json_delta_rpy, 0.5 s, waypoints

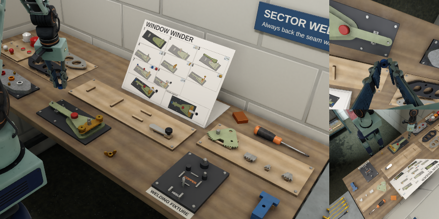R 440 301 103, 14 9 -99, -54 84 0, 20. Base. Camera -213 -705 798, 65 50 -58, 63 -77 4

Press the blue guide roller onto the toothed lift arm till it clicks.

{"arm": {"position": {"x": -47.9, "y": 1.1, "z": -33.3}, "rotation": {"roll": -0.3, "pitch": 0.4, "yaw": 2.5}, "grip": 0.09}}
